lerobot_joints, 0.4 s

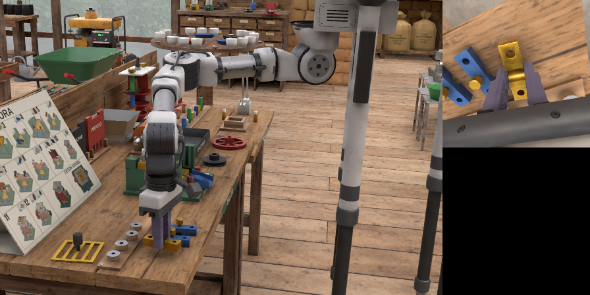R joints -20 89 -102 83 -90 78 -66, 514 511 837, 0 1 -100, 17 99 1, 22. Torso joints 670. Base. Camera 191 1586 1399, 17 -94 -30, -98 -19 2
{"j1.pos": -20.5, "j2.pos": 88.7, "j3.pos": -101.7, "j4.pos": 83.4, "j5.pos": -90.1, "j6.pos": 77.7, "j7.pos": -66.2, "grip.pos": 20, "t1.pos": 669.6, "forward.pos": 0.0, "left.pos": 0.0, "turn_left.pos": 0.0}

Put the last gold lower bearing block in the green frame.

{"j1.pos": -9.8, "j2.pos": 95.7, "j3.pos": -95.3, "j4.pos": 95.7, "j5.pos": -84.8, "j6.pos": 83.9, "j7.pos": -66.6, "grip.pos": 0, "t1.pos": 669.4, "forward.pos": 0.0, "left.pos": 0.0, "turn_left.pos": 0.0}
